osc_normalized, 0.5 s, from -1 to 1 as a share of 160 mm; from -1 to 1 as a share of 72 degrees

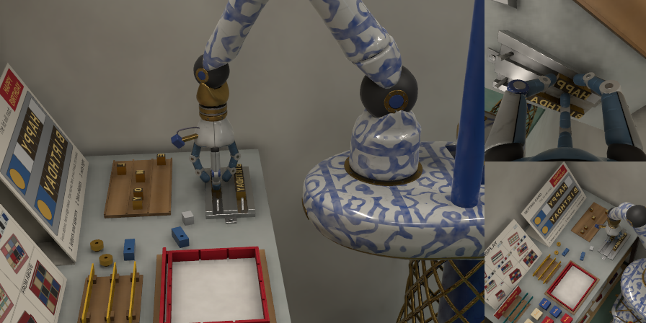R 402 -107 36, 0 1 -100, -2 -100 -1, 32, tips 0 -24 147, 20 12 146, -21 12 146. Base. Camera 455 1406 851, -6 -89 -46, -100 8 -2

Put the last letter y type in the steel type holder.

[0.086, 0.051, 0.182, 0.000, 0.000, 0.000, 0.67, 0.000, 0.028, -0.009, -0.037, -0.023, -0.012, 0.031, -0.019, -0.013, 0.000, 0.000, 0.000]
